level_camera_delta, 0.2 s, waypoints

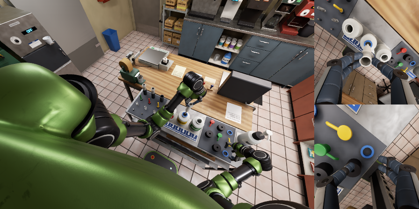R 531 852 89, 0 100 -3, 24 -3 -97, 54, tips 0 -37 145, 12 34 146, -12 35 147. L 230 612 367, -7 100 0, 99 7 11, 19, tips 0 18 144, 12 -17 146, -12 -19 146. Base. Camera 933, 0 86 51, 100 0 0

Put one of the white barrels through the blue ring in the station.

R513518497500501499501t500500500i500500500m500501500 L501502498500500500485t500479491i500516494m500519493 B500500500
